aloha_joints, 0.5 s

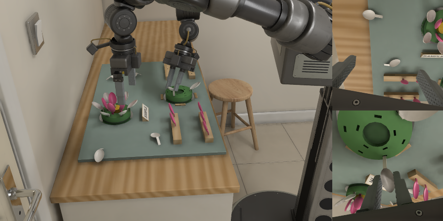R joints 94 18 -108 116 -47 -20 111, 482 2 83, 24 45 -86, -93 35 -8, 22. L joints 119 28 -122 91 -72 25 149, 571 274 204, 0 0 -100, 0 -100 0, 110. Torso joints 745. Base. Camera 299 1152 679, 15 -84 -51, -99 -16 -3
[2.077, 0.496, -2.130, 1.586, -1.263, 0.436, 2.603, 1.00, 1.649, 0.315, -1.882, 2.022, -0.820, -0.347, 1.933, 0.20, 0.745, 0.000, 0.000, 0.000]

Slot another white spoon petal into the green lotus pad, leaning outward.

[2.077, 0.496, -2.130, 1.586, -1.263, 0.436, 2.603, 1.00, 1.622, 0.313, -1.891, 2.007, -0.807, -0.364, 1.909, 0.18, 0.745, 0.000, 0.000, 0.000]
